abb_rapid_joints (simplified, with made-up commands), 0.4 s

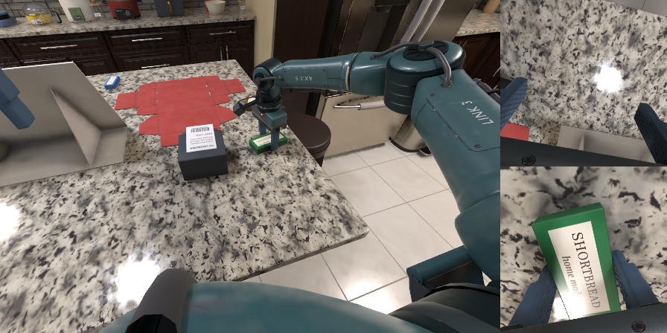R joints 96 29 -113 63 -80 76 -69, 591 -244 930, 2 -7 -100, 98 20 0, 54. L joints 118 47 -77 106 -60 115 -112, 364 202 1228, 0 0 -100, 0 100 0, 110. Torso joints 415. Base. Head -18 45. Camera 107 -25 1345, 67 -22 -71, -31 -95 0
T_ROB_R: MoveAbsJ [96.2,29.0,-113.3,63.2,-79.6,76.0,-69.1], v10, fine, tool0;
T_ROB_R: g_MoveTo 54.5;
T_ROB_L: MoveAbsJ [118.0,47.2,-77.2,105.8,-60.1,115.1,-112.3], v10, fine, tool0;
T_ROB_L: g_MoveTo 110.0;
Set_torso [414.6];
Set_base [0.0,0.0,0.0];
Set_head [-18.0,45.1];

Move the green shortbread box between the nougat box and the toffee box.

T_ROB_R: MoveAbsJ [97.1,29.2,-113.0,63.5,-79.3,76.9,-69.1], v10, fine, tool0;
T_ROB_R: g_MoveTo 43.3;
T_ROB_L: MoveAbsJ [118.0,47.2,-77.2,105.8,-60.1,115.1,-112.2], v10, fine, tool0;
Set_base [-0.1,0.1,0.0];
